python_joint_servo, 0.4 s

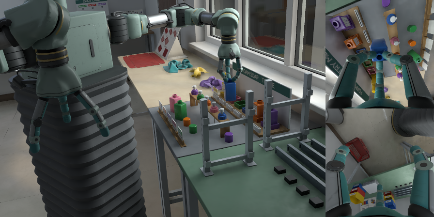R joints 100 55 -82 112 -125 129 102, 437 -284 334, 0 0 -100, 0 100 0, 142, tips 0 -82 147, 71 41 147, -71 41 147. L joints 89 89 -91 104 -124 106 -130, 358 537 209, 0 -1 -100, -37 -93 1, 16, tips 0 16 147, 15 -9 146, -13 -8 147. Torso joints 426. Base. Camera 1024 -612 620, -63 68 -37, 76 65 -9
right.servo_j([1.746, 0.967, -1.426, 1.961, -2.176, 2.254, 1.784])
right.gripper.move(0.142)
right.move_thumb(0.000, -0.082, 0.147)
right.move_index(0.071, 0.041, 0.147)
right.move_middle(-0.071, 0.041, 0.147)
left.servo_j([1.554, 1.551, -1.589, 1.816, -2.163, 1.855, -2.269])
left.gripper.move(0.016)
left.move_thumb(0.000, 0.016, 0.147)
left.move_index(0.015, -0.009, 0.146)
left.move_middle(-0.013, -0.008, 0.147)
torso.move(0.426)
base.move(0.000, 0.000, 0.000)

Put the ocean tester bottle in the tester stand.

left.servo_j([1.446, 1.485, -1.618, 1.397, -2.055, 1.675, -2.417])
left.gripper.move(0.002)
left.move_thumb(0.000, 0.002, 0.140)
left.move_index(-0.001, 0.002, 0.136)
left.move_middle(0.003, 0.002, 0.138)
